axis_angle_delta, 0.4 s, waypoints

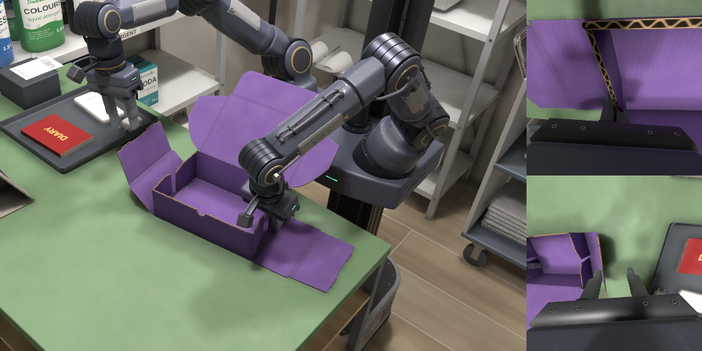R 596 -245 157, -3 20 -98, 17 -96 -21, 44. L 496 106 19, -35 -2 -94, 6 -100 0, 3. Base. Camera 1268 599 881, -64 -44 -63, -62 78 8

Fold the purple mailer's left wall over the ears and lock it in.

right position: 0.6 -3.2 -6.3; rotation: 0.98 0.18 0.01 13.8
left position: -0.3 0.1 -0.8; rotation: 0.00 1.00 0.06 1.9; gripper: 0.1
